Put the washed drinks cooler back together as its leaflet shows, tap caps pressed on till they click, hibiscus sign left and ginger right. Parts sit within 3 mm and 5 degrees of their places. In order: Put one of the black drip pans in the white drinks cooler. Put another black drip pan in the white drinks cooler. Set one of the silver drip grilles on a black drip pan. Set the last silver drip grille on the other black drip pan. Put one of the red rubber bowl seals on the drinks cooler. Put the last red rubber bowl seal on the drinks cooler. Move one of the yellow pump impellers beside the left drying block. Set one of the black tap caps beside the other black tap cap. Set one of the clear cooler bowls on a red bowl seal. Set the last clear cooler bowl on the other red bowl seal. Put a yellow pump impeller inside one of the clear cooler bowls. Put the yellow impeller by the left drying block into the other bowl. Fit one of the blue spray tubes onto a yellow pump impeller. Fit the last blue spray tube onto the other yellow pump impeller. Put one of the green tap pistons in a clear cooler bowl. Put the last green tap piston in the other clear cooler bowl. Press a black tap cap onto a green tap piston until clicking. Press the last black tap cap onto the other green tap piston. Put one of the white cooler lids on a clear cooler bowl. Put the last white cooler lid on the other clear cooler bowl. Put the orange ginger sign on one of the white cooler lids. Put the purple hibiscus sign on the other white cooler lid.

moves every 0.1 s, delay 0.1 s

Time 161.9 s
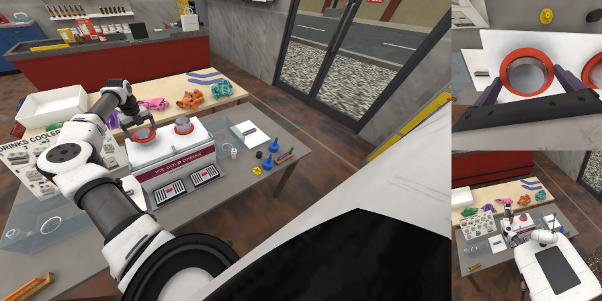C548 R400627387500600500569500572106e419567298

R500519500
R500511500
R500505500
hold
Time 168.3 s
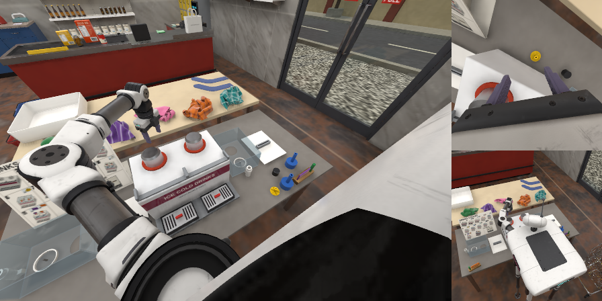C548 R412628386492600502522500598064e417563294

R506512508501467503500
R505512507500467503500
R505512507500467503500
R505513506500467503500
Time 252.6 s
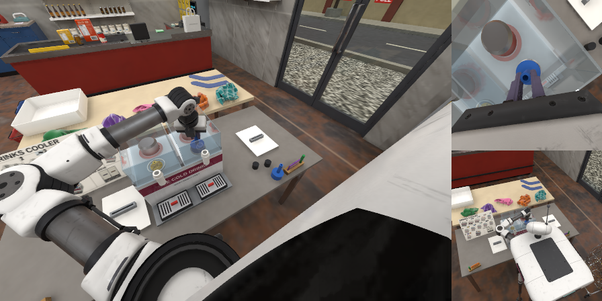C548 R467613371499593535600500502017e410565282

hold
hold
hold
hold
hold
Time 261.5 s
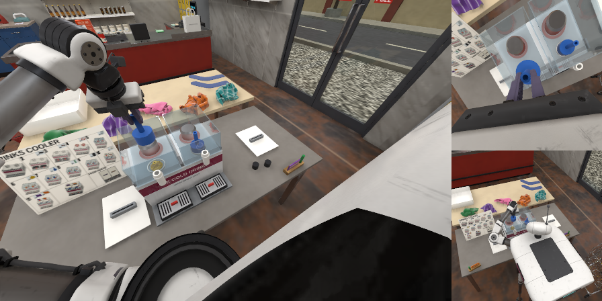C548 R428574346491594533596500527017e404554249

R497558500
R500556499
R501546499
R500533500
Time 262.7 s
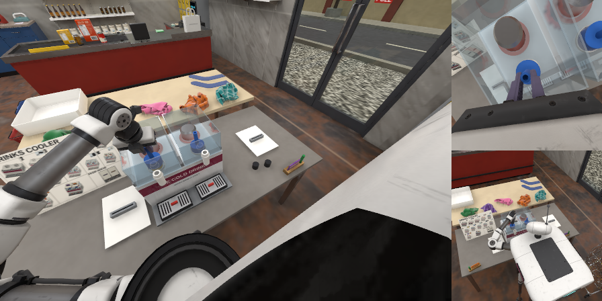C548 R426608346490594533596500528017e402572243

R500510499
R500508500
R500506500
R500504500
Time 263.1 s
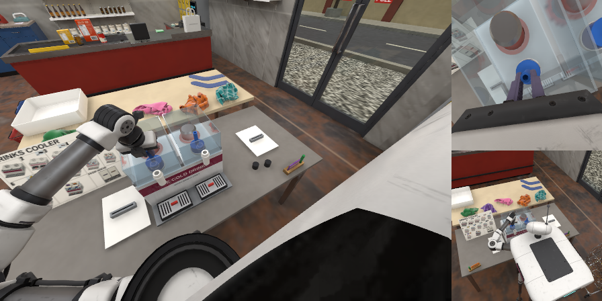C548 R425612346490594533596500528017e402574242

hold
hold
R500501500500499500515
hold
hold
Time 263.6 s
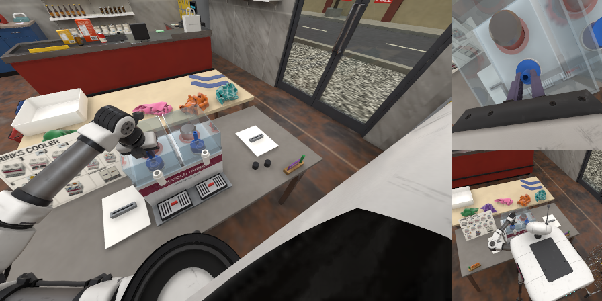C548 R425613345490594534596500528017e402574242

hold
hold
hold
R500494500
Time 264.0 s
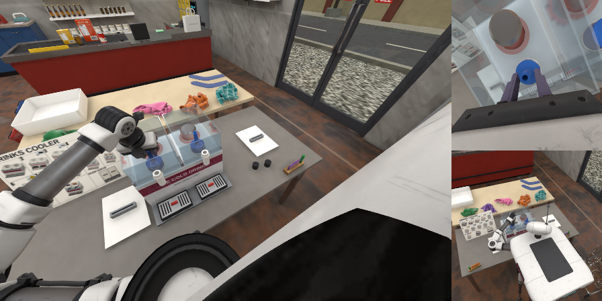C548 R425613345490594534596500529032e402574242

R500484500
R500472500
R501464500
R499460498499499500500
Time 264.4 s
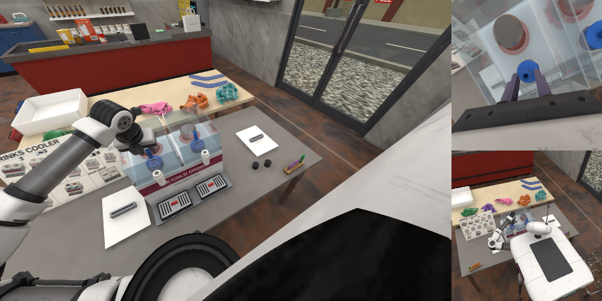C548 R426605345490594534596500529032e402569243

R496459496499497500500e502480502
R491465490499495500500
R486477482499495499500
R477491472498493499500
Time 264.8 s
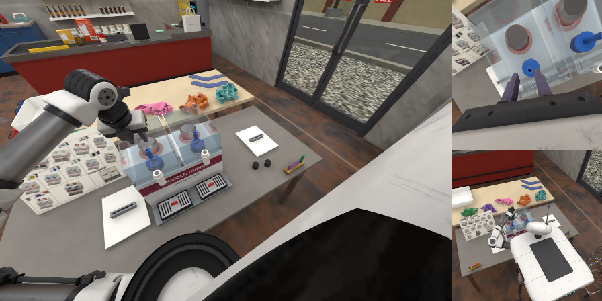C548 R424590343489594532595500532032e403563243

R469505463498491499500
R464516455497489499500
R462522451497487499500
R461523450497485498500
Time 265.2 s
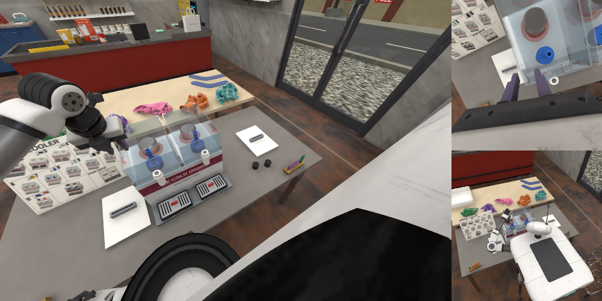C548 R412591329487595528590500544032e404565228

R460523450496484498500
R460524449496483498500
R460524449496482498500
R460523449497481497500e516516466
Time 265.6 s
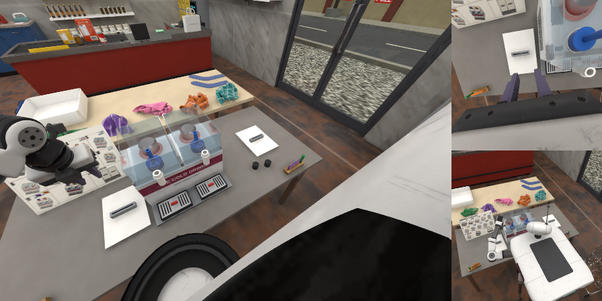C548 R396601307484597520578500563032e409571209

R461523449497481497500e515516471
R461523449497481497500
R461523449497481497500
R461524449497480496500
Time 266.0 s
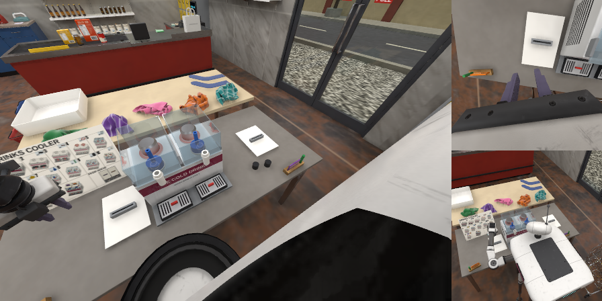C548 R380611286484598512558500581032e416577196

R461523450497480496500
R461523450498481496500
R461522450499481497500
R461522450499482497500e505508494
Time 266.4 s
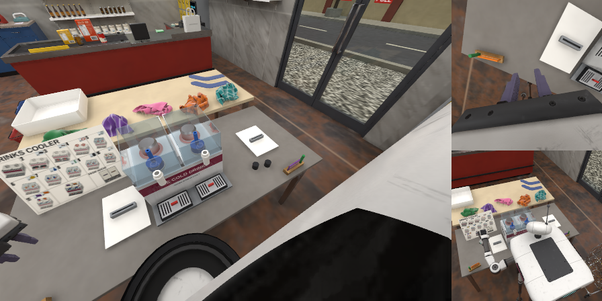C548 R362622262489599504530499595032e422581188

R461523451499482497500e501508499
R461523451499483497500e499508502
R461521450499484497500e497506505
R462524451499485497500
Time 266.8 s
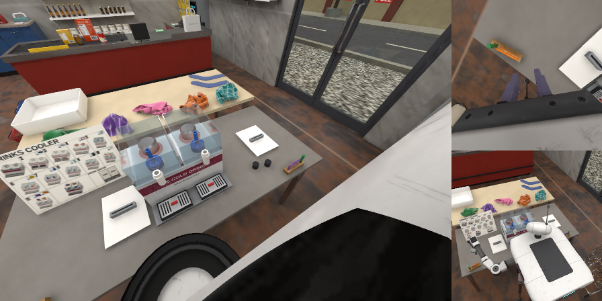C548 R348630244493600501507500600032e423583188

R462527453500486498500
R466532460500488498500
R474538469500490498500
R483540481500492499500
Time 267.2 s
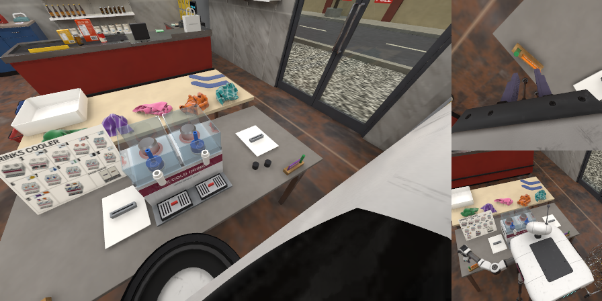C548 R333643224499600500487500599032e419586193

R490535491500495500500
R495523497500497501500
R499511500
hold
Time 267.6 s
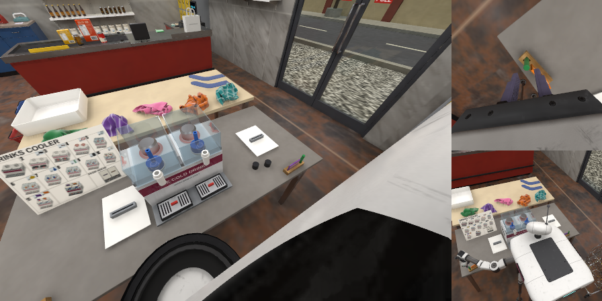C548 R329657218500600500479500598032e417592198

R500500501
hold
R499505501
R500515501
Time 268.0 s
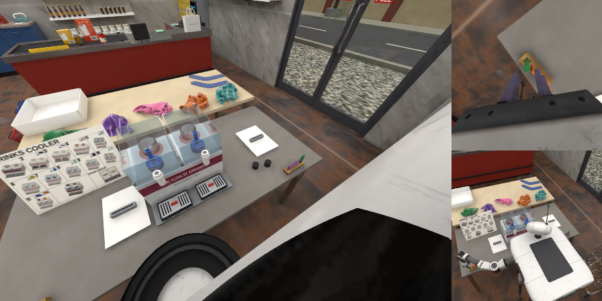C548 R329658218500600500478500598032e417592198

R500522500
R500524500
R500517500
R500509500
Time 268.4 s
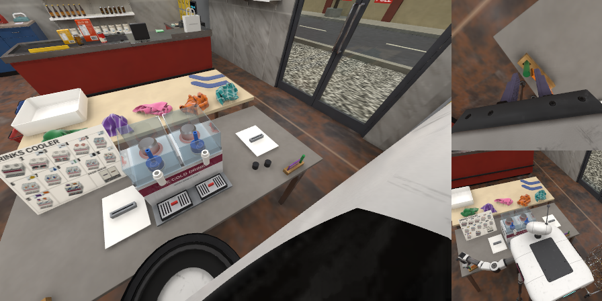C548 R329665218500600500478500598032e417596200

R500502500
hold
hold
R500500500500500500468
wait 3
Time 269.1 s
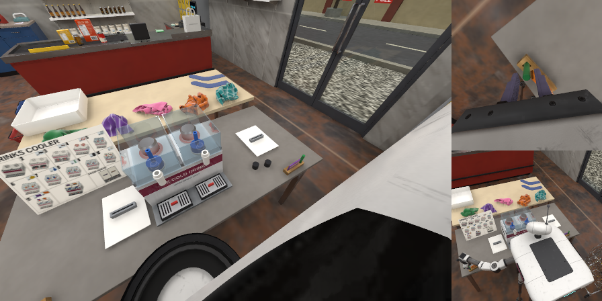C548 R329668218500600500478500598032e417597200

hold
hold
hold
hold
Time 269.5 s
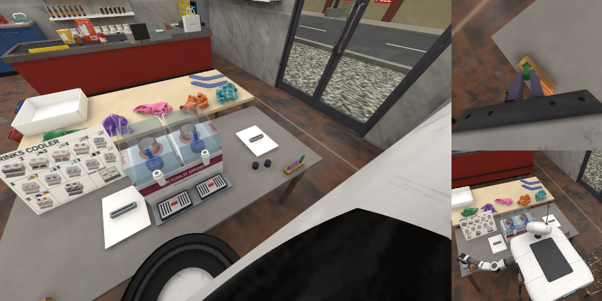C548 R329668218500600500478500598014e417597200

R500494500
R500484500
R501471501500501500500
R503461502500503499500
R506453505500506499500
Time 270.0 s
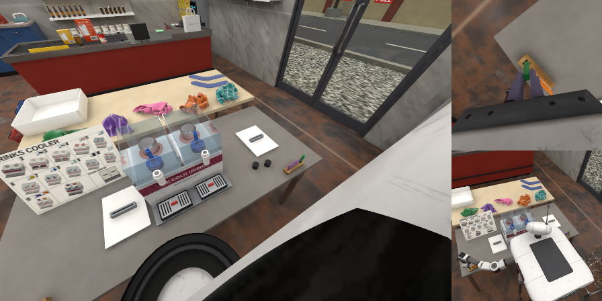C548 R329661219500600500479500598014e417594199

R510448510500508500500e503480489
R517450517500509500500
R524457523500509499500
R531467530500510499500
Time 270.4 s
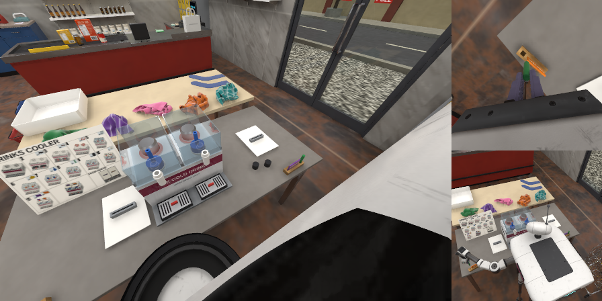C548 R334638224499600500491500600014e420584192

R538475537500511499500
R543479542500513499500
R545480544500514499500
R546481545500515499500e503483495
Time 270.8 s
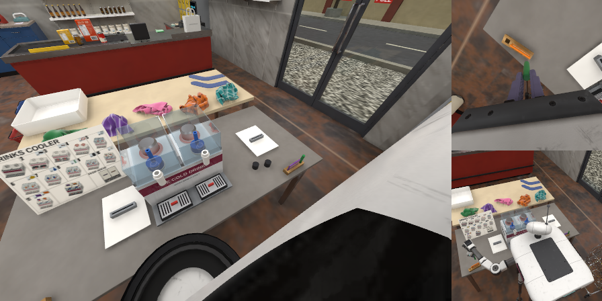C548 R347628237499600499505501600014e423581188

R546481545500515499500
R546481545500515499500e497481504
R546481545501516498500e497475505
R546481546501516498500e494474510
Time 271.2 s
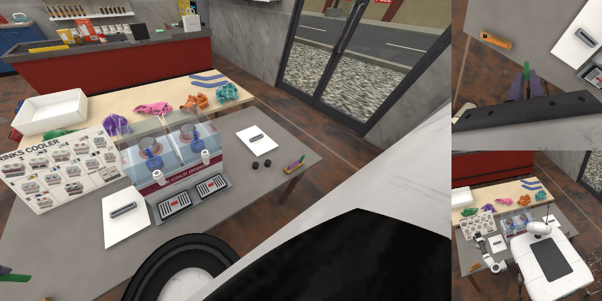C548 R366619255499600499526501597014e423574187

R546481546501516499500
R546481546500516499500
R545480545500516499500
R545480545500516499500
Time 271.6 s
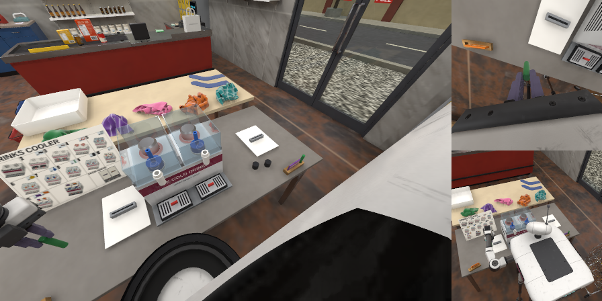C548 R385611274499600499548501588014e420565192

R545480545500516499500
R545480545501515499500e489469533
R545480545501514500500e491465536
R545479544500513500500
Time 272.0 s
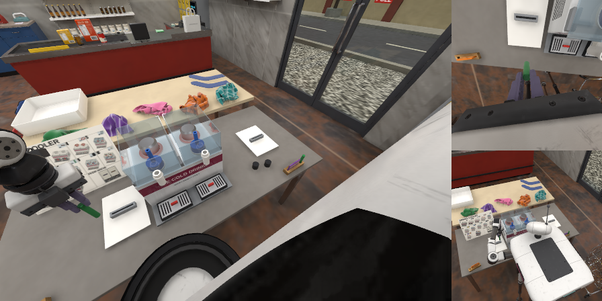C548 R403603293500600499566501575014e414557205

R545480545500513499500
R544481544501512499500
R544481543501510500500
R540487539500508500500e493493549
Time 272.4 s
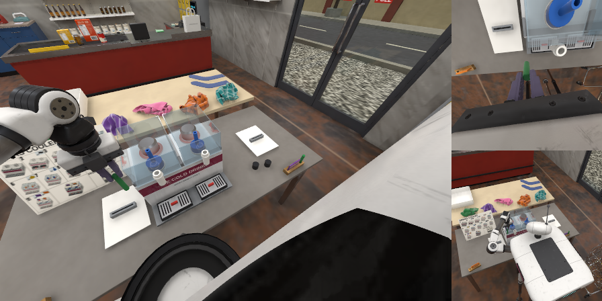C548 R422594312500600499579501561014e409548223

R532495532500507500500
R522506523501505499500
R513515513501503499500
R506515505
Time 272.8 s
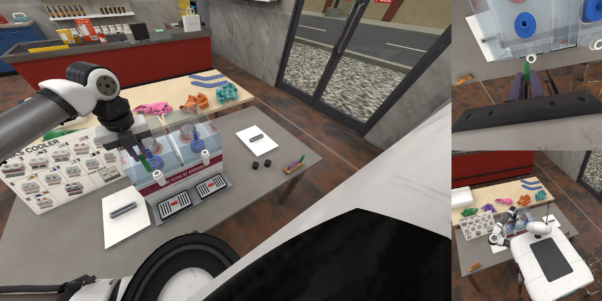C548 R435592325500600499585501553014e407546241

R502508502
R500502500
hold
hold
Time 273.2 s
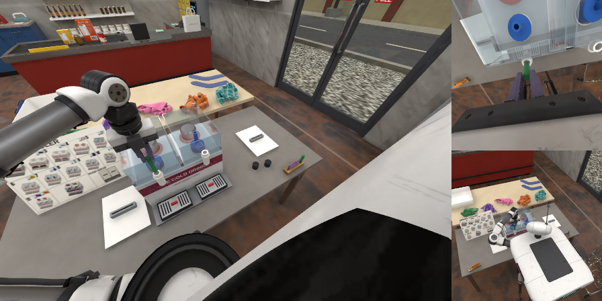C548 R437596327500600500585500552014e406548243

hold
R500503500
R500506500501501501500
R500507500
R500507500
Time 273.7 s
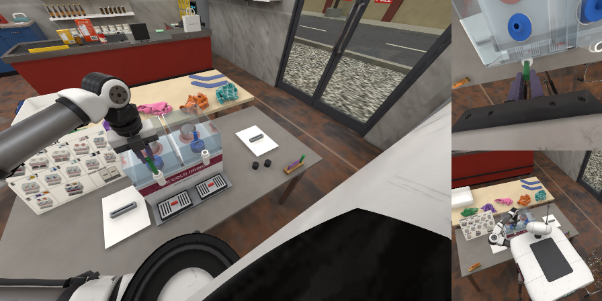C548 R437597327500600500586500552014e406548242

R501507500
R501506500
R500504500
hold
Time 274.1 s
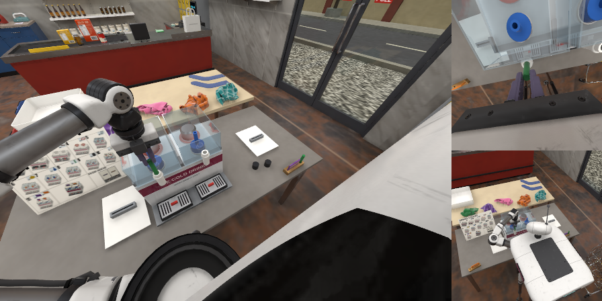C548 R437600327499600501586500551014e406550242

hold
hold
R500512500
R500525500
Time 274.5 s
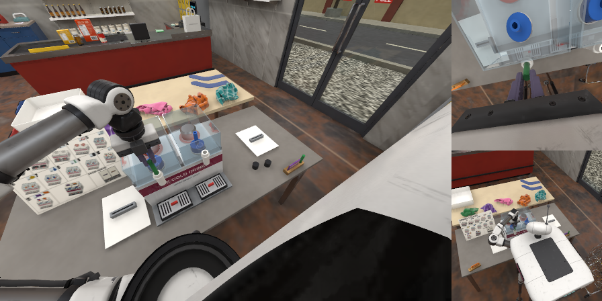C548 R437600327499600501586500551014e406550242

R500531500
R500529500
R500521500
R500512500500500500500
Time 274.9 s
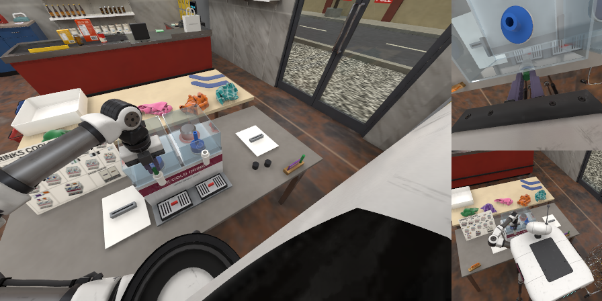C548 R437613327499600501586500551014e404555242

R500505500
R500502500
hold
hold
R500501500500500500516
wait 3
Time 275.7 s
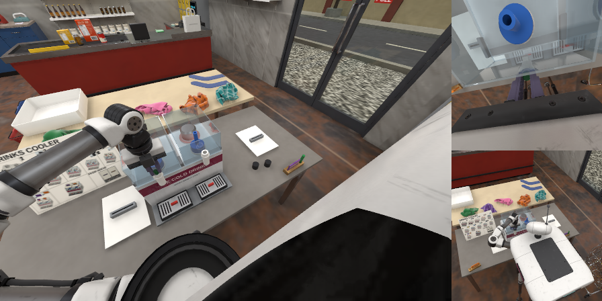C548 R437614327499600501586500551014e404556242

hold
hold
hold
hold
R500494500
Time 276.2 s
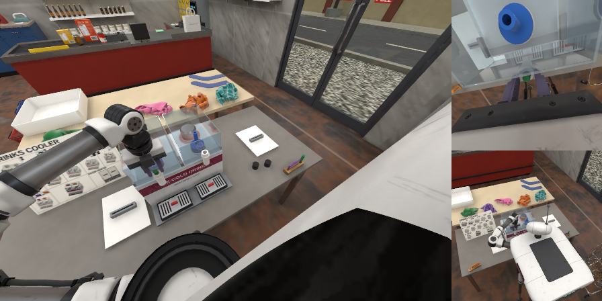C548 R437615327499600501586500551030e404557242

R500484500
R504477501
R510475503
R522479506
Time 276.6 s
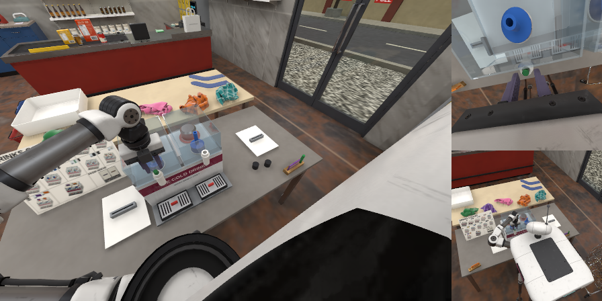C548 R439606327499600501586500551030e405553244

R536485509e506483524
R547491512500499500500
R553496513
R549499512
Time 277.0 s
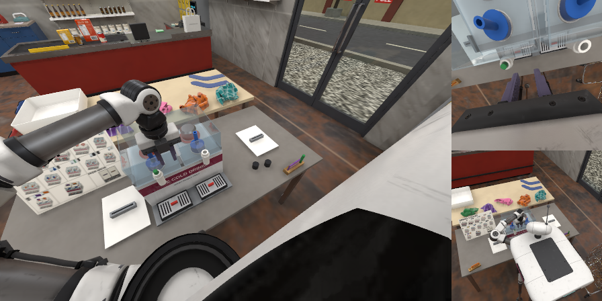C548 R454602331499600501585501552030e407547252

R538500509
R523500506e503504522
R510500502
hold
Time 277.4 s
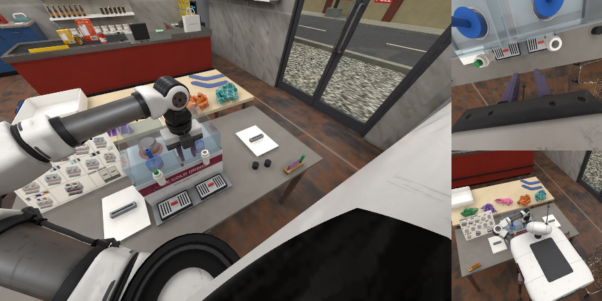C548 R468602335499600501585501552030e410545265

R500500500
hold
B501499500
B501495500
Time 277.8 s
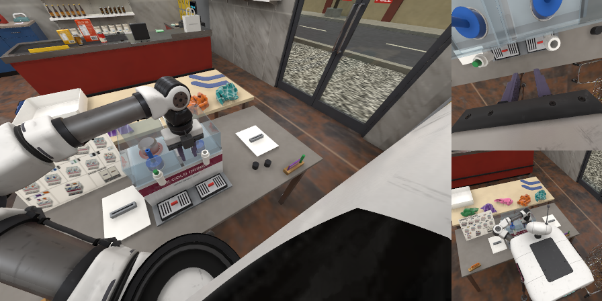C548 R468602335499600501585500552030e409546266

B500488500
B500482500
B500476500
B500471500
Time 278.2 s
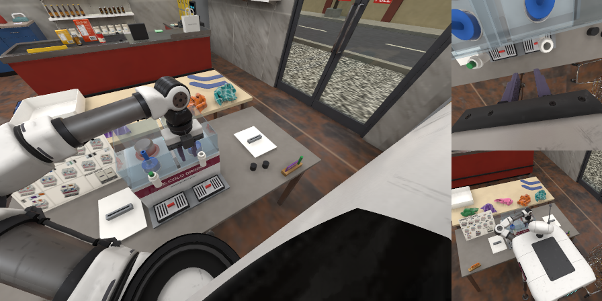C548 R468602335499600501585500552030e408546265

B500466500
B500463500
B500460500
B500458500
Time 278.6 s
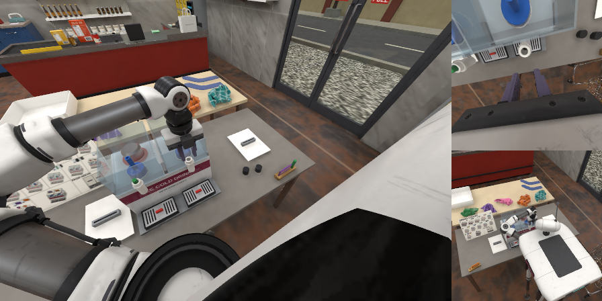C548 R468602335499600501585500552030e408546265

B500457500
B500457500
B500458500
B500460500
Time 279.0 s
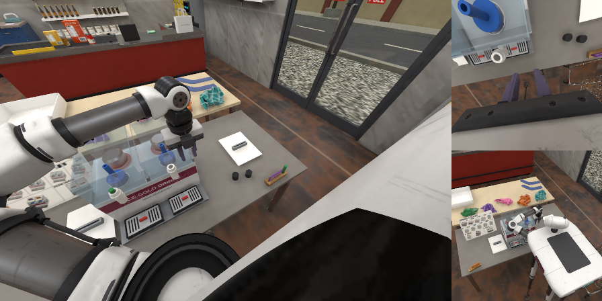C548 R468602335499600501585500552030e409546266

B501462500
B501466500
B500470500
B500476500
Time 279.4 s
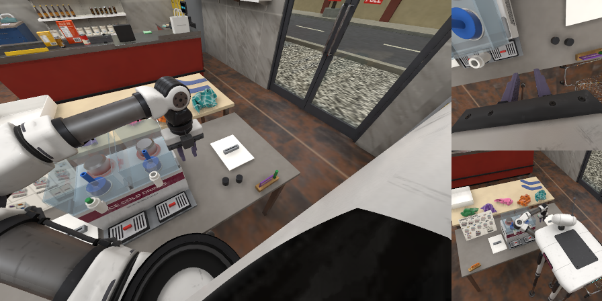C548 R468602335499600501585500552030e408546265

B500481500
B500487500
B500493500
hold
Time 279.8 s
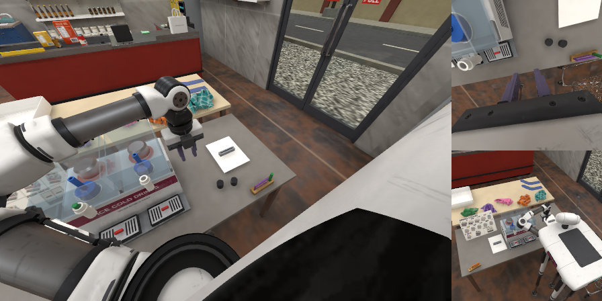C548 R468602335499600501585500552030e409546266

hold
hold
hold
R502501501
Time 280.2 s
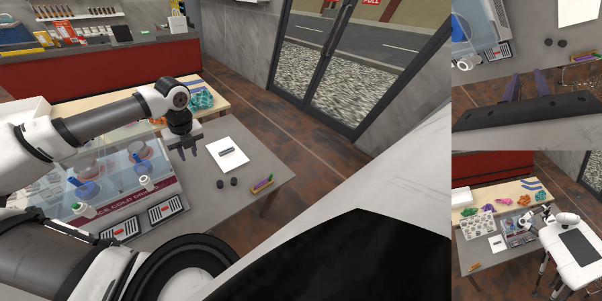C548 R468602335499600501585500552030e409546266

R510506502
R521513505
R535521509
R546528512
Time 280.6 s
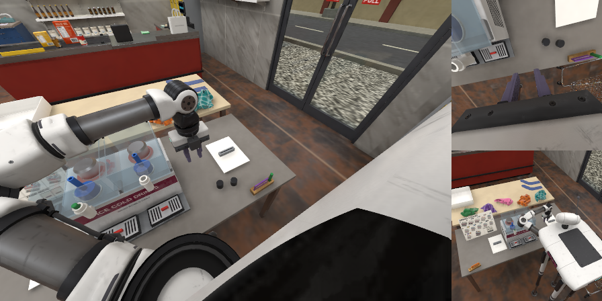C548 R474605336499600501585500552030e410546270

R553532513500499500500
R556533514
R557534515501499499500
R558534515
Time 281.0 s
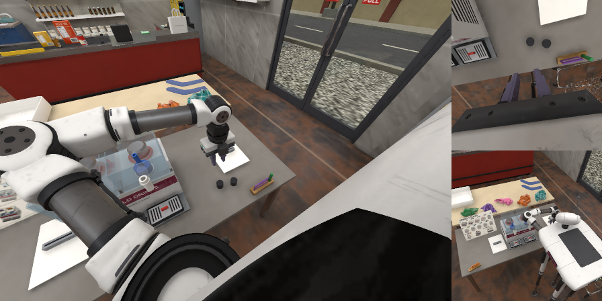C548 R496619342499600500585501553030e419548291

R558534515
R558534515500499499500
R558534515
R558534515
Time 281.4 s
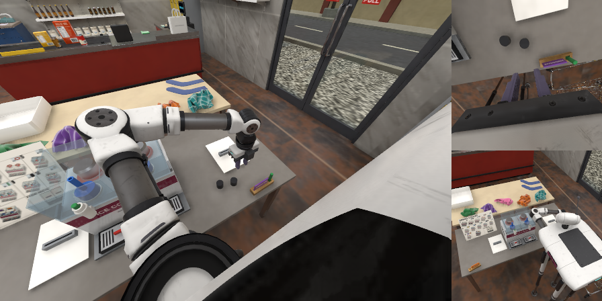C548 R520634348499600499584501554030e436554313

R558534515501499499500
R557534515
R555532515
R551529514
